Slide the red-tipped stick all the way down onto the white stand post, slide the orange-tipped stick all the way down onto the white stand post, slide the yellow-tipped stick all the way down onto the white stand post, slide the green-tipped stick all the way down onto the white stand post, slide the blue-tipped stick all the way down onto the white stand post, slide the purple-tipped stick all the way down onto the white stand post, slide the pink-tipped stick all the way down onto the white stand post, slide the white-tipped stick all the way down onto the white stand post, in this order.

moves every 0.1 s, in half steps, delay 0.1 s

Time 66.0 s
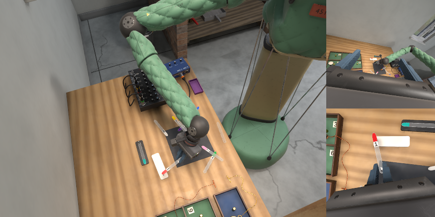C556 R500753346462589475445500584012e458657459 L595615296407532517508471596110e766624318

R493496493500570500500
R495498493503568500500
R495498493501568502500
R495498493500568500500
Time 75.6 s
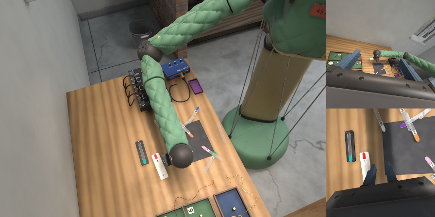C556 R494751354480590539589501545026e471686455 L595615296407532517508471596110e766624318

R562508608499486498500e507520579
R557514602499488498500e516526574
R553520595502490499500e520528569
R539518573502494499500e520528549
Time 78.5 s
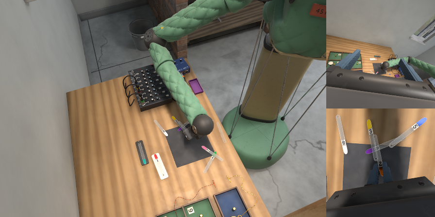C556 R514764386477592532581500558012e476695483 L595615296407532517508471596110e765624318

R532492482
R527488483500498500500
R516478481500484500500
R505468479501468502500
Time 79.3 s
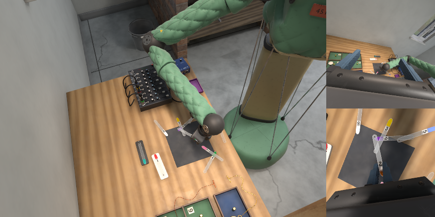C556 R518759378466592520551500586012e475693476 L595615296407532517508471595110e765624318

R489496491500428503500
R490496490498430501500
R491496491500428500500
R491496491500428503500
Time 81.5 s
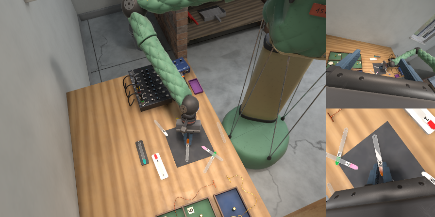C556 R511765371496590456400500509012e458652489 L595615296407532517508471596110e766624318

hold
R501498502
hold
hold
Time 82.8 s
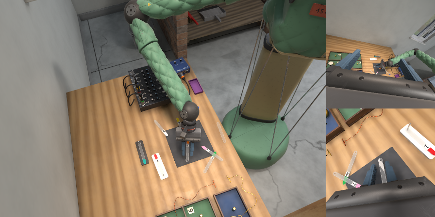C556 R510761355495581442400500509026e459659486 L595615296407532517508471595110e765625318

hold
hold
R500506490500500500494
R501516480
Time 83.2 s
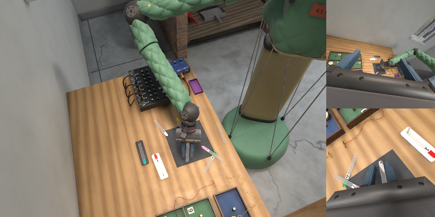C556 R510761353495580440400500509026e459659485 L595615296407532517508471596110e766625318

R501518484
R502514496
R501506502
hold
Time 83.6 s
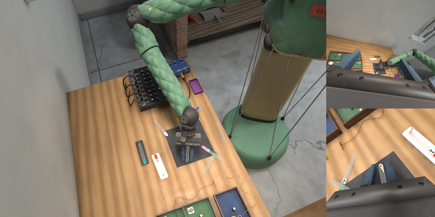C556 R510765350495580440400500509026e460663483 L595615295407532517508471595110e765625318

hold
hold
hold
hold
hold
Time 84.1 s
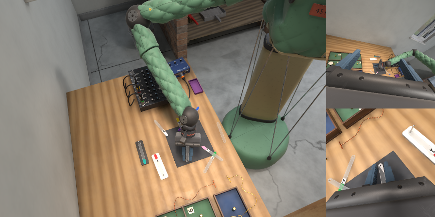C556 R510765350495580440400500509020e460663483 L595615296407532517508471596110e766625318

R504498502500500500497
hold
hold
R503498500500500500497
hold
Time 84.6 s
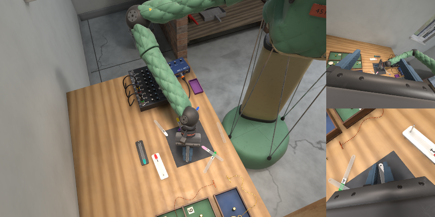C556 R510765350495580440400500509017e460663483 L595615296407532517508471596110e766625318

R503498500498500501497
hold
hold
hold
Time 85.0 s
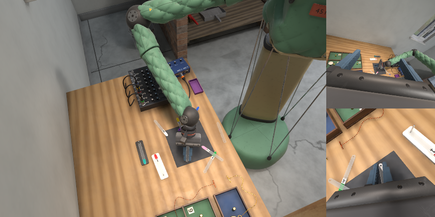C556 R510765350495580440400500509012e461663483 L595615296407532517508471596110e766625318

hold
R498484501500500500496
R494468499
R485446496500494500500
R478440493500490500500
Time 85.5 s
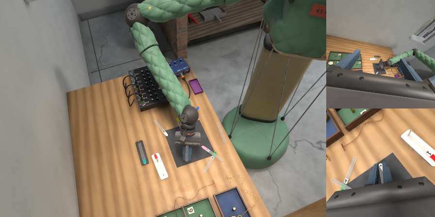C556 R509761350495580440400500508012e460662484 L595615296407532517508471596110e766625318

R474450491500484500500
R474472491500480500500
R471484491500478500500
R470492489500478500500
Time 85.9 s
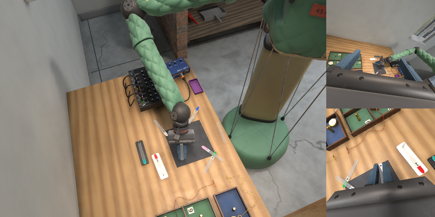C556 R503753348502580440400500496012e457652485 L595615296407532517508471596110e766625318

R470496489500478500500
R471500491500478500500
R471500491500476500500
R471500491500478500500
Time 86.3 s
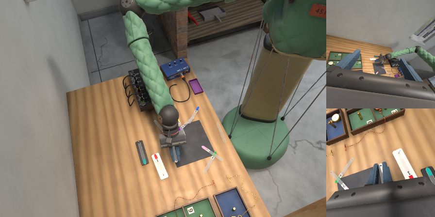C556 R496753345512580441402500479012e456648484 L595615296407532517508471596110e766625318

R469500490500478500500
R470500489500478500500
R470500489498484501500e500506476
R473500492498490501500
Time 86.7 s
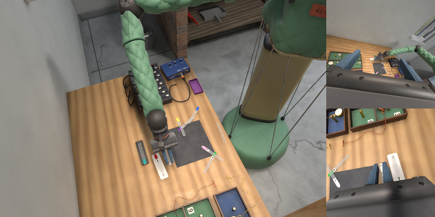C556 R489753343522580444407500464012e456646482 L595615296407532517508471596110e766625318

R484496494500494500500
hold
hold
R502496503
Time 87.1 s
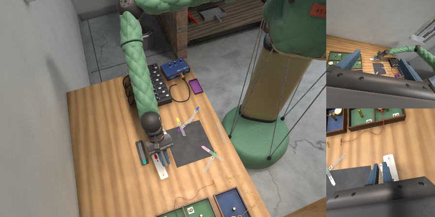C556 R486754341524580445408501461012e456646481 L595615296407532517508471596110e766625318

R500496500
R492498481
R485498462
R483502458
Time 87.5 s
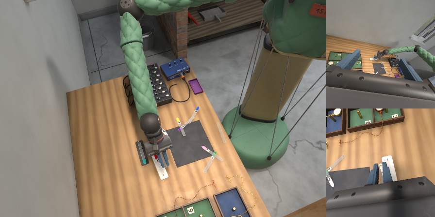C556 R485754339524580445408501461012e456647480 L595615296407532517508471596110e766624318

R487504468
R494506485
R500504497
R504504502
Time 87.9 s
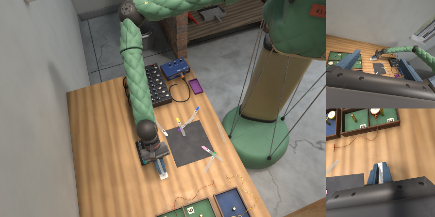C556 R482756333524580445408501461012e456651475 L595615295407532517508471595110e766624318

R504504502
hold
hold
hold
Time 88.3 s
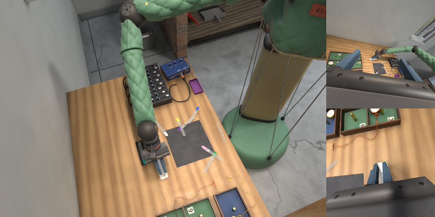C556 R482757333524580445408500461012e457652475 L595615296407532517508471596110e766624318

hold
R501498502
R501502502
hold
R504502502
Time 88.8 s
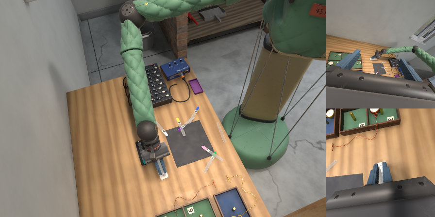C556 R482757333524580445408501461012e457652474 L595615296407532517508471596110e766624318

R503504500
R503504500
hold
hold
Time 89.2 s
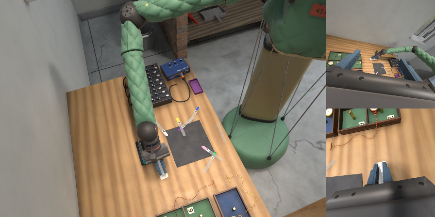C556 R482759333524580445408501461012e457653474 L595615296407532517508471596110e766624318

hold
R502504503
R502512503
R503514500
R503512500
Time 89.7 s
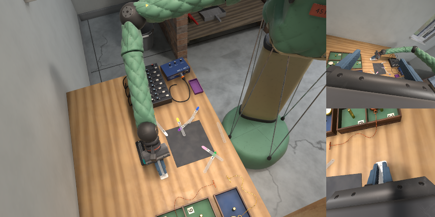C556 R482761333524580445408501461012e457654474 L595615296407532517508471596110e766624318

R503508500
R501504502
hold
hold
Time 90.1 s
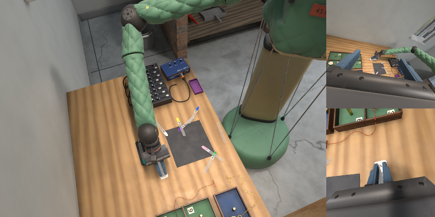C556 R482763333524580445408501461012e457655473 L595615296407532517508471596110e766624318

hold
R503496500498502501514
hold
hold
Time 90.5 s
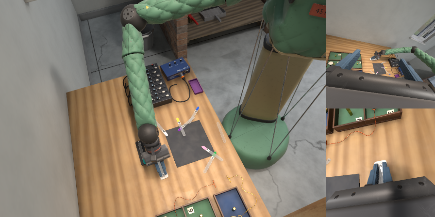C556 R482763333524580444408500461012e457655473 L595615296407532517508471596110e766624318

hold
hold
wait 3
R500472507
R499446520
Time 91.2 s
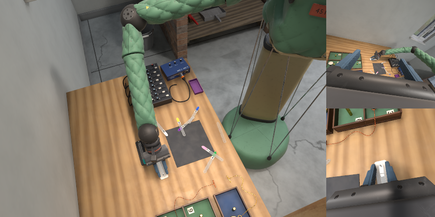C556 R482763333523579444408500462026e458655473 L595615296407532517508471596110e766624318

R507432544501500502500
R519438572503502500500
R533460595503506500500
R543486609504508502500
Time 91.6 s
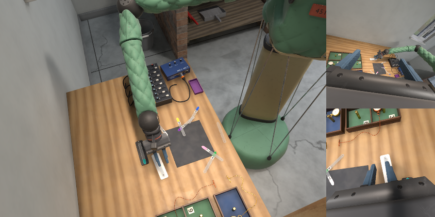C556 R484751344522580444407500463026e455645482 L595615296407532517508471596110e766624318

R548502613504508502500
R550504616506508501500
R548504613504506499500 L503498500
R549508615506508501500
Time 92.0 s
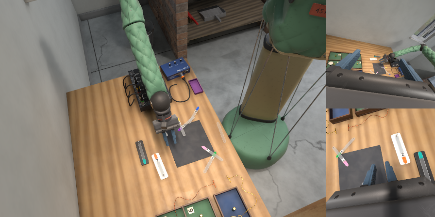C556 R492751365518582445405499468026e455632494 L595615296407532517508471596110e766625318

R547516609
R543524599503506500500
R530522574
R523518550
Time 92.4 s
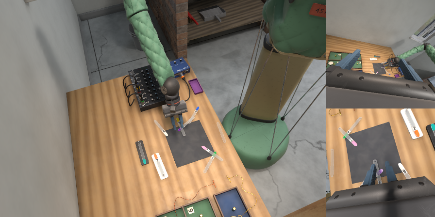C556 R502755389515583447404500473026e456622501 L595615296407532517508471596110e766625318

R514510527
hold
R502498503
hold
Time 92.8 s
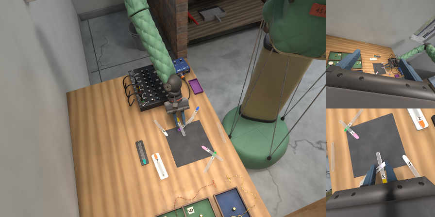C556 R504757393515584447404500473026e456621502 L595615296407532517508471596110e766625318

R504500499500500500494
R514508478500498500500
R522518455501494502500
R523526452501494502500
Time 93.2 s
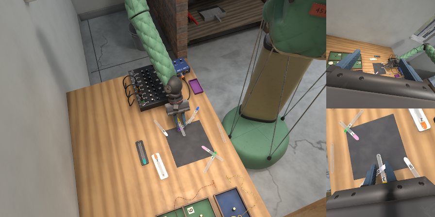C556 R504758391515584447404500473024e456623501 L595615296407532517508471596110e766625318

R517530461500496500500
R511524480
R505514494
R504504502
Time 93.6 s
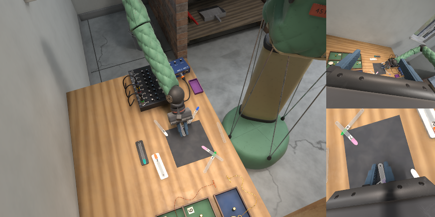C556 R507765383517584448405500469020e456634496 L595615295407532517508471595110e766625318

hold
R504500502
hold
R504500502500500500497
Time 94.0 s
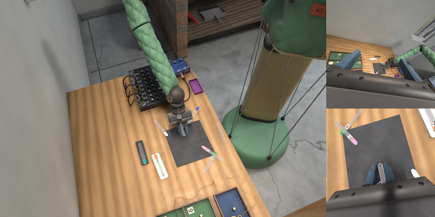C556 R507765383517584448405500469020e456635496 L595615296407532517508471596110e766625318

hold
hold
hold
R504500502500500500497
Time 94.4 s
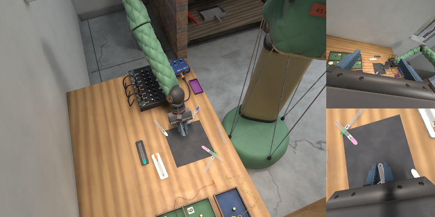C556 R507765383517584448405500469017e456635496 L595615296407532517508471596110e766625318

hold
R504500502500500500497
hold
R504500502500500500497
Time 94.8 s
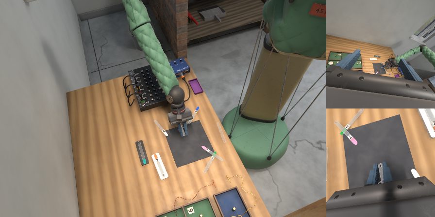C556 R507765383517584448405500469013e456635496 L595615296407532517508471596110e766625318

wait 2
R502488499500500500496
R498470494
R491444480
R482428461500498500500
